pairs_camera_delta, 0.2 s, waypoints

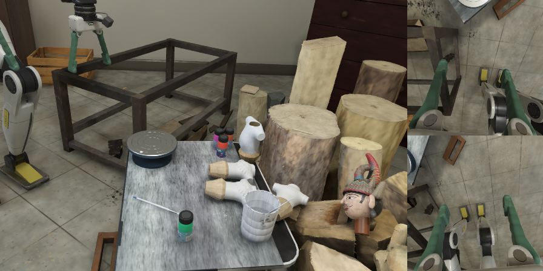R -536 -158 791, -8 87 49, -60 35 -72, 124. L -387 -242 1104, -8 87 49, -60 35 -72, 124. Camera 646, 8 -87 -49

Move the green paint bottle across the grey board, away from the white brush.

R: grip=-40 | L: grip=-40
